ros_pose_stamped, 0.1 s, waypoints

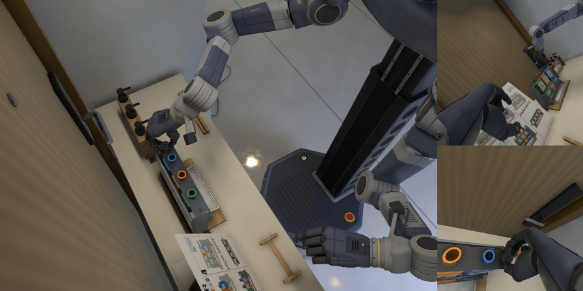R 604 -175 185, 0 0 -100, 89 -45 0, 17, tips 13 32 124, 25 63 125, 6 64 125, -10 43 56, -22 42 51. L 439 264 251, 44 -37 -82, -62 53 -58, 26, tips 15 -18 125, 15 -76 125, 6 -43 74, -10 -40 66, -21 -39 60. Base. Camera 707 345 1058, -23 -44 -87, -87 49 -1
right_pose: {position: {x: 0.6040, y: -0.1751, z: 0.1850}, orientation: {x: 0.852, y: 0.523, z: 0.001, w: 0.000}}
right_gripper: {position: 0.0166}
right_thumb: {thumb_x: 0.0134, thumb_y: 0.0317, thumb_z: 0.1237}
right_index: {index_x: 0.0251, index_y: 0.0628, index_z: 0.1249}
right_middle: {middle_x: 0.0056, middle_y: 0.0639, middle_z: 0.1252}
right_ring: {ring_x: -0.0100, ring_y: 0.0425, ring_z: 0.0557}
right_little: {little_x: -0.0217, little_y: 0.0415, little_z: 0.0507}
left_pose: {position: {x: 0.4389, y: 0.2641, z: 0.2514}, orientation: {x: -0.403, y: 0.864, z: -0.273, w: 0.130}}
left_gripper: {position: 0.0260}
left_thumb: {thumb_x: 0.0150, thumb_y: -0.0184, thumb_z: 0.1246}
left_index: {index_x: 0.0152, index_y: -0.0756, index_z: 0.1255}
left_middle: {middle_x: 0.0064, middle_y: -0.0431, middle_z: 0.0742}
left_ring: {ring_x: -0.0097, ring_y: -0.0398, ring_z: 0.0662}
left_little: {little_x: -0.0213, little_y: -0.0392, little_z: 0.0599}
base: {forward: 0.0000, left: 0.0000, turn_left: 0.000}

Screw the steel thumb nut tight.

right_pose: {position: {x: 0.6037, y: -0.1762, z: 0.1853}, orientation: {x: 0.887, y: 0.463, z: 0.000, w: 0.000}}
right_gripper: {position: 0.0014}
right_thumb: {thumb_x: 0.0237, thumb_y: 0.0541, thumb_z: 0.1152}
right_index: {index_x: 0.0219, index_y: 0.0518, index_z: 0.1212}
right_middle: {middle_x: 0.0054, middle_y: 0.0512, middle_z: 0.1199}
right_ring: {ring_x: -0.0105, ring_y: 0.0421, ring_z: 0.0559}
right_little: {little_x: -0.0213, little_y: 0.0415, little_z: 0.0507}
left_pose: {position: {x: 0.4385, y: 0.2630, z: 0.2518}, orientation: {x: -0.402, y: 0.864, z: -0.273, w: 0.130}}
left_gripper: {position: 0.0255}
left_thumb: {thumb_x: 0.0151, thumb_y: -0.0187, thumb_z: 0.1246}
left_index: {index_x: 0.0149, index_y: -0.0752, index_z: 0.1247}
left_middle: {middle_x: 0.0056, middle_y: -0.0432, middle_z: 0.0739}
left_ring: {ring_x: -0.0098, ring_y: -0.0397, ring_z: 0.0662}
left_little: {little_x: -0.0209, little_y: -0.0385, little_z: 0.0594}
base: {forward: 0.0002, left: 0.0000, turn_left: -0.001}
